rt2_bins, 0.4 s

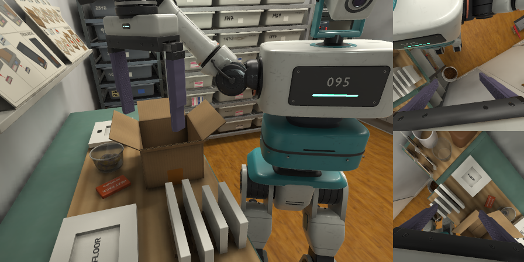R 331 -390 327, 0 0 -100, -50 -87 0, 128. L 279 127 363, 0 0 -100, 0 100 0, 128. Base. Camera 709 -243 488, -88 -14 -45, -14 99 -3

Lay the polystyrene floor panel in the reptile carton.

0 128 128 128 128 128 128 0 128 128 128 128 128 128 0 129 128 122
